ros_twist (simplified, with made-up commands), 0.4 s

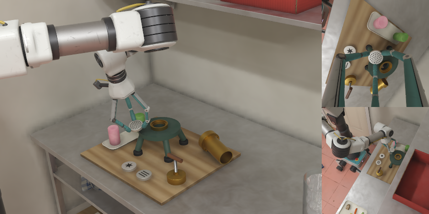R 537 -4 127, 29 11 -95, 96 -3 29, 43, tips 0 -26 199, 24 14 199, -25 14 199. Camera -252 -1180 873, 55 71 -44, 77 -64 -8

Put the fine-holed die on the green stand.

twist: {linear: {x: 0.120, y: -0.043, z: 0.026}, angular: {x: -0.15, y: 0.62, z: -0.49}}
gripper: {position: 0.028}
thumb: {thumb_x: 0.000, thumb_y: 0.000, thumb_z: 0.000}
index: {index_x: 0.000, index_y: 0.000, index_z: 0.000}
middle: {middle_x: 0.000, middle_y: 0.000, middle_z: 0.000}
